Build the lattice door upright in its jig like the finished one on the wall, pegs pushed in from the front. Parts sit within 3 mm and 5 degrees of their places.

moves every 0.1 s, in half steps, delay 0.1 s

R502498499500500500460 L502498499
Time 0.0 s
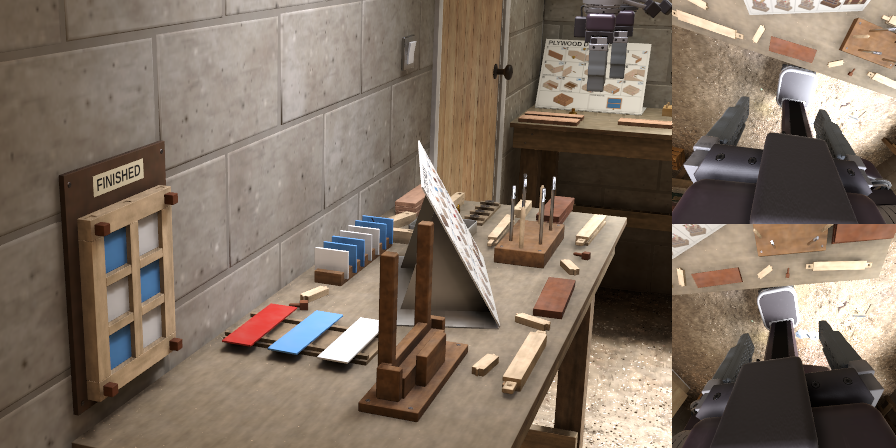C516 R648570801499600500526500596094e707477803 L620567732500600500527500596094e679477716

R500510516500508500460
R498530544500518500460
R494548570500526500478
R491558588500532500500
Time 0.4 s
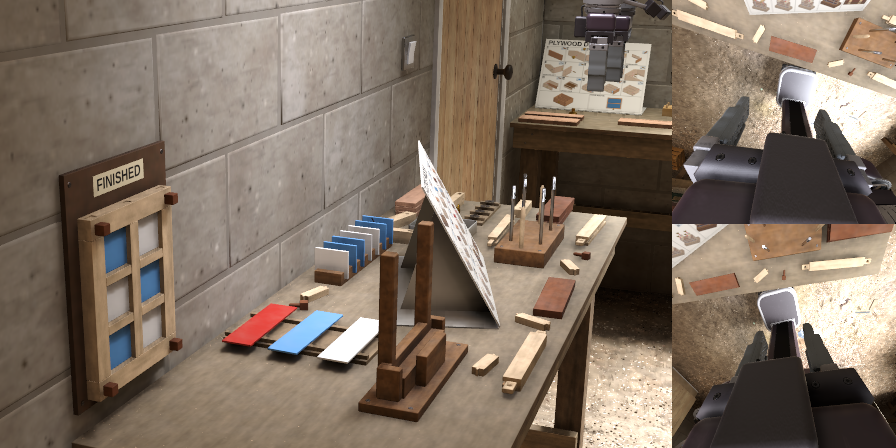C516 R647574807500600500535500594037e705478804 L620567732500600500526500596094e679477716

R491562594501536502500
R489566596502536501500
R491566596502538501500
R493562593502542499500
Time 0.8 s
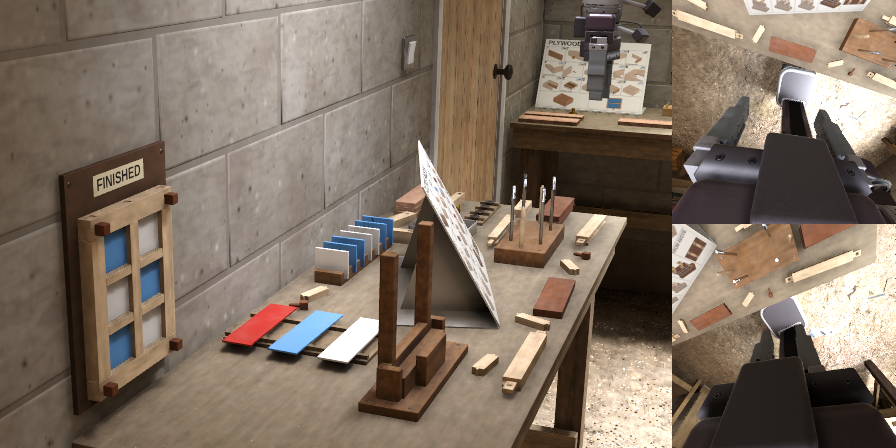C516 R645588826500600499557501582033e694482811 L620567732500600500526500596094e679477716

R493562593502546499500
R492562591504548501500
R492562591504550501500
R492562591502550501500
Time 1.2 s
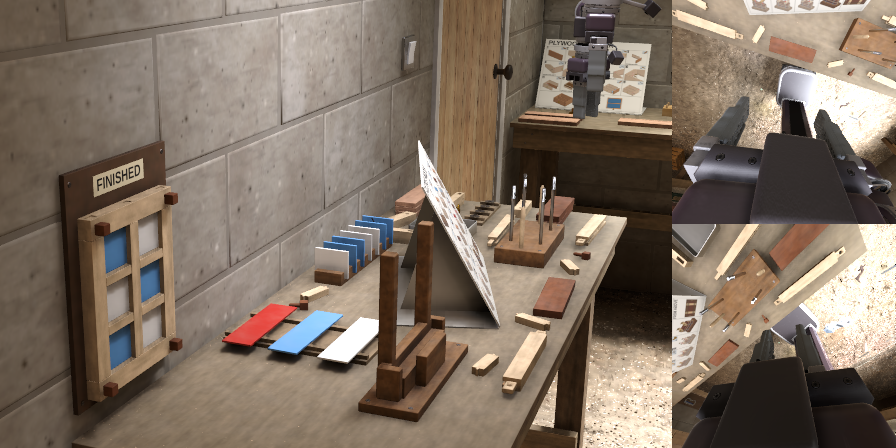C516 R643601846500600499581500558033e683490823 L620567732500600500526500596094e679477716

R491562589502550501500
R491562589502548501500
R492562591502548499500
R490562592502548499500
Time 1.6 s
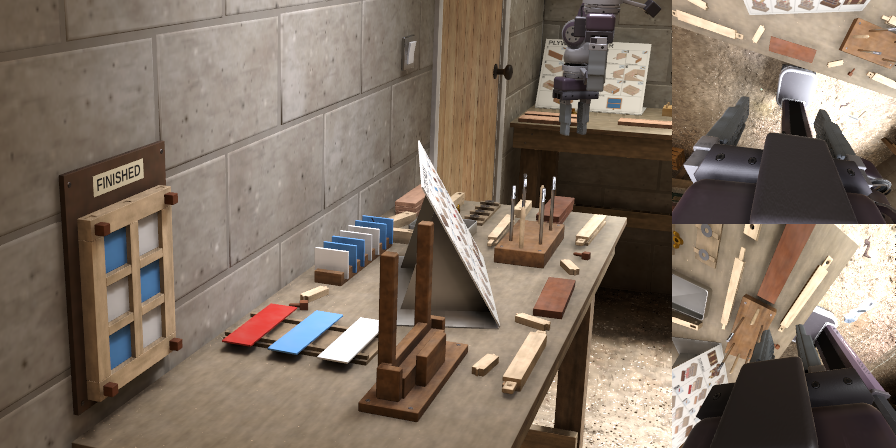C516 R641615866500600499597500525033e676502838 L620567732500600500526500596094e679477716

R490562590502544501500
R490562592504542501500
R490562592504540501500
R490564592502538501500
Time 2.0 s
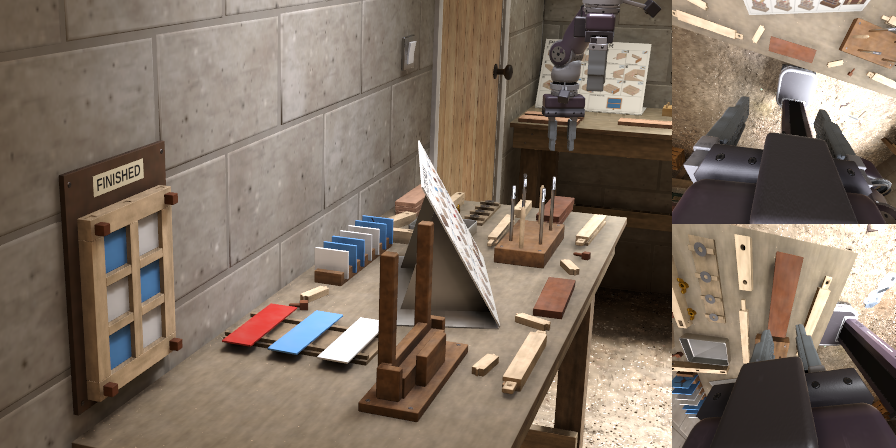C516 R639628886501600499600499493033e672518851 L620567732500600500526500596094e679477716

R490558584502530501500
R493550572502524501500
R496530547502516501500
R497512519
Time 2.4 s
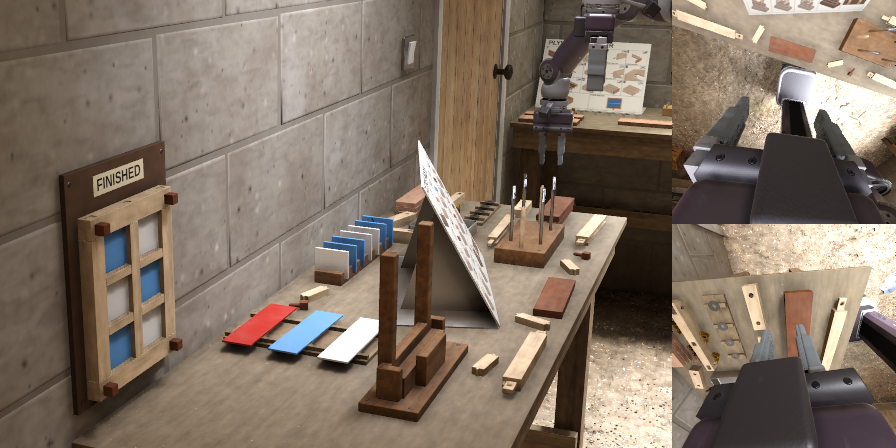C516 R637640902500600499596499473033e671536862 L620567732500600500526500596094e679476716

hold
hold
hold
hold
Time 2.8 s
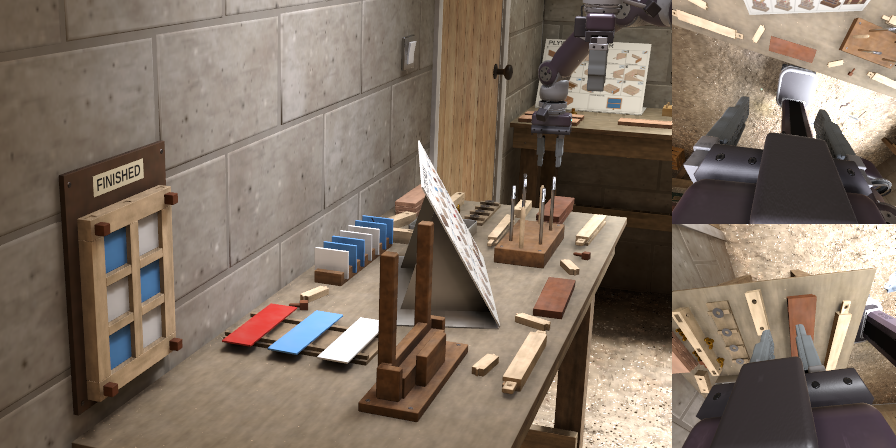C516 R636641904500600500596500471033e671540863 L620567732500600500526500596094e679476716

hold
R501496498
hold
hold
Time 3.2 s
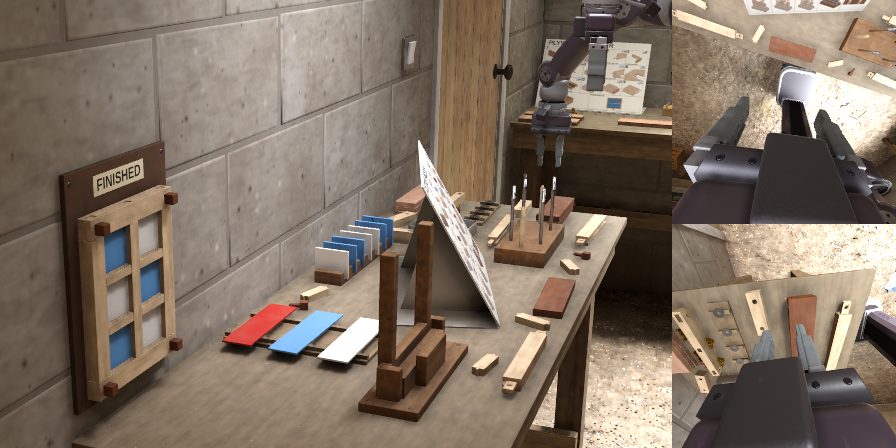C516 R636641904500600500596500471033e671540863 L620567732500600500526500596094e679477716

hold
B503502499
B510506498
B519511496
B529517493
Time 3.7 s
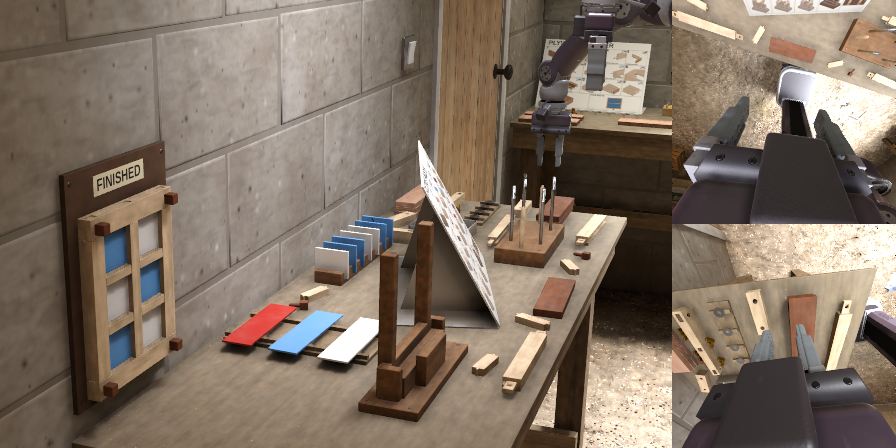C516 R636641904499600500596500471033e669540862 L619566732499600500527500596094e677477716

B538523490
B546528489
B552530488
B555531487
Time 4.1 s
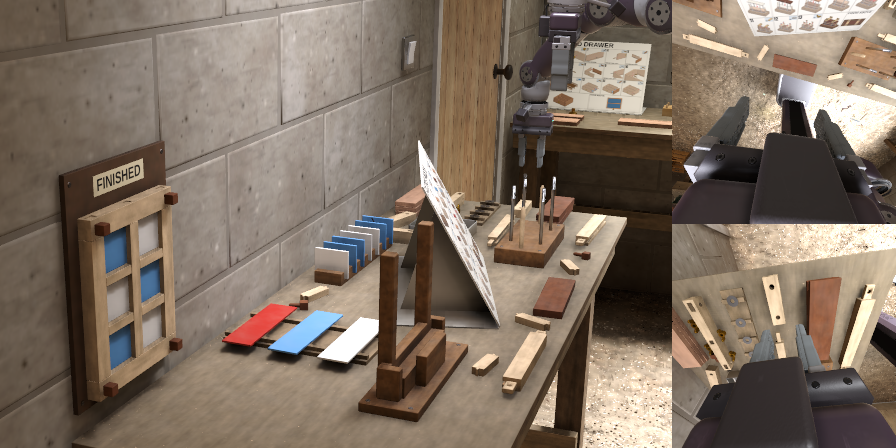C516 R622641901500600500595500468033e655539859 L601567730499600500529500596094e658477713

B557532487
L504498505 B558533487
B557533487
B554531487
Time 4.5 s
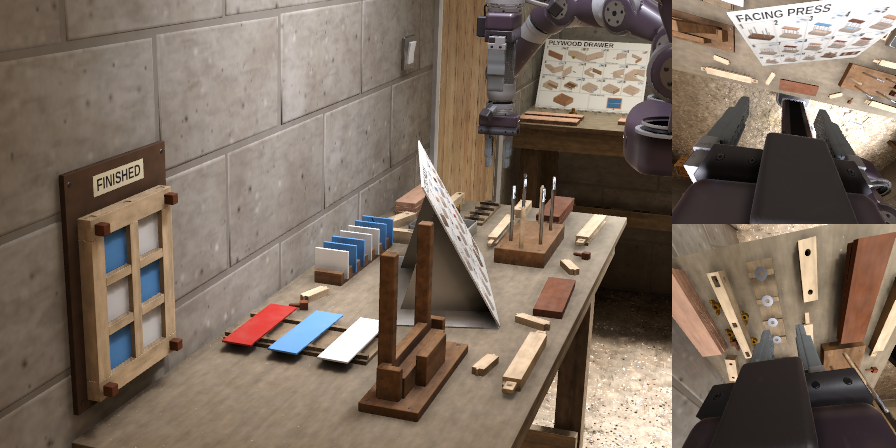C516 R600641898500600500594500465033e632540855 L572567729500600500533500594094e630477709

B549528488
B542525490
R508498500500500500500 B535521492
B526515494
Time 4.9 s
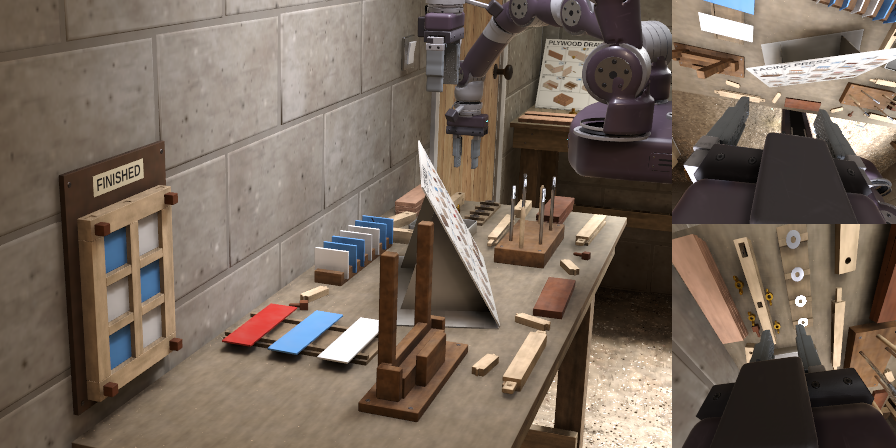C516 R581641896500600500592500461033e612539852 L547567727500600500536500593094e605476706

B516509496
hold
hold
hold
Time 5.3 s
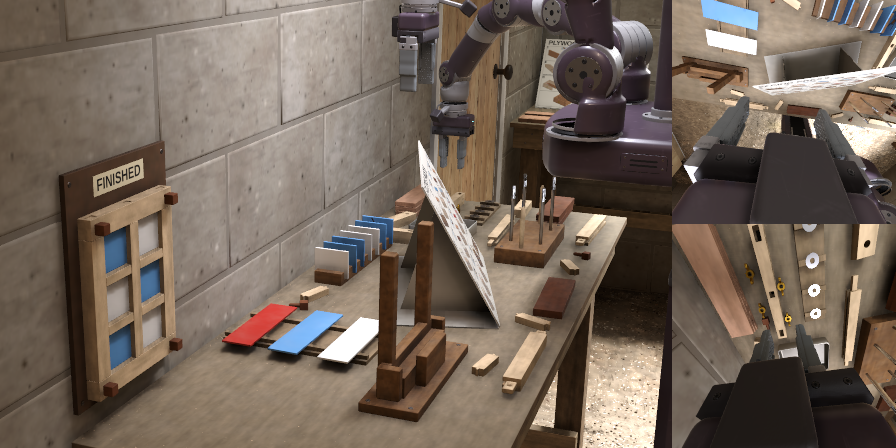C516 R574641896501600500592500460033e604539851 L538567727500600500537500593094e596476705

hold
hold
hold
hold
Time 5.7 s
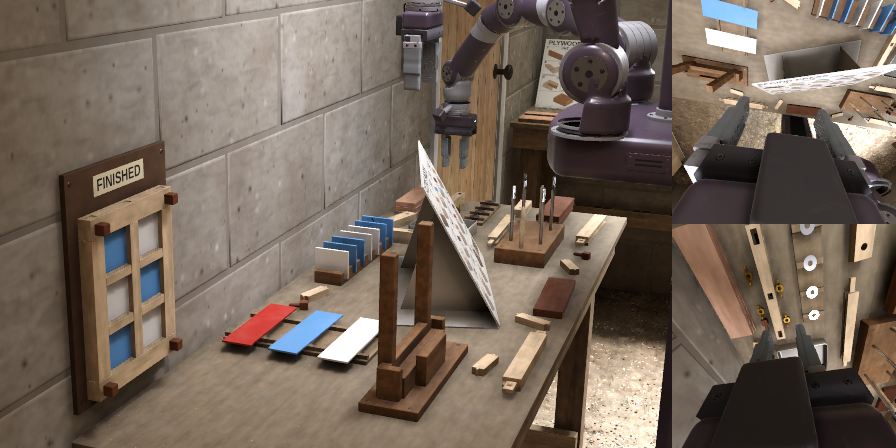C516 R575641896500600500592500460033e604540852 L539567728500600500537500593094e595477705

hold
hold
R495526512
R485556527500498500500
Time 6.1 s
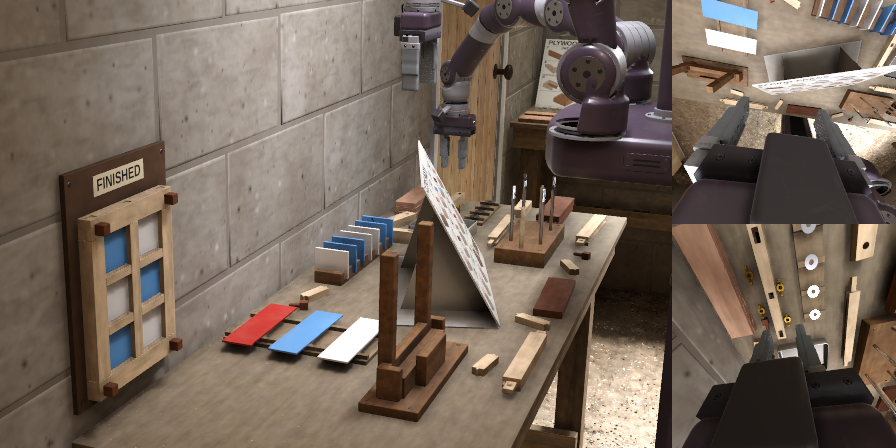C516 R575641896500600500592500460033e604539852 L539567728500600500537500593094e596476705

R486566525
R492556515
R497530505
R502506499
